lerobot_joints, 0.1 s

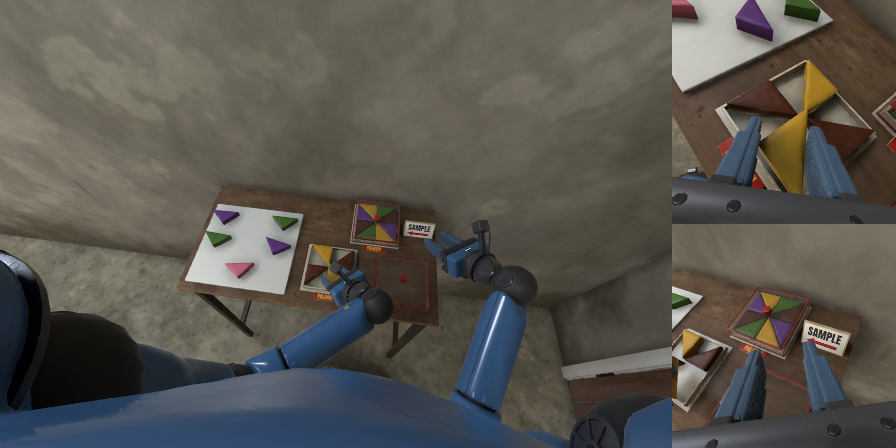R joints 17 -12 123 41 -73 132, 491 -198 194, 69 44 -58, 54 -84 0, 38. L joints -51 -2 94 -47 -95 -88, 413 62 65, 52 51 -68, 70 -72 -1, 43. Torso joints 743. Base. Camera 99 9 855, 53 7 -85, 13 -99 0
{"right_j1.pos": 17.5, "right_j2.pos": -12.2, "right_j3.pos": 122.9, "right_j4.pos": 40.9, "right_j5.pos": -73.4, "right_j6.pos": 131.8, "right_grip.pos": 40, "left_j1.pos": -51.0, "left_j2.pos": -1.7, "left_j3.pos": 93.7, "left_j4.pos": -47.0, "left_j5.pos": -95.5, "left_j6.pos": -88.0, "left_grip.pos": 46, "t1.pos": 743.4, "forward.pos": 0.0, "left.pos": 0.0, "turn_left.pos": 0.0}

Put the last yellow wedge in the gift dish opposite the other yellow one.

{"right_j1.pos": 17.4, "right_j2.pos": -12.2, "right_j3.pos": 122.9, "right_j4.pos": 40.8, "right_j5.pos": -73.4, "right_j6.pos": 131.8, "right_grip.pos": 40, "left_j1.pos": -51.4, "left_j2.pos": -1.8, "left_j3.pos": 92.6, "left_j4.pos": -47.0, "left_j5.pos": -94.4, "left_j6.pos": -86.4, "left_grip.pos": 43, "t1.pos": 743.4, "forward.pos": -0.1, "left.pos": 0.1, "turn_left.pos": 0.0}
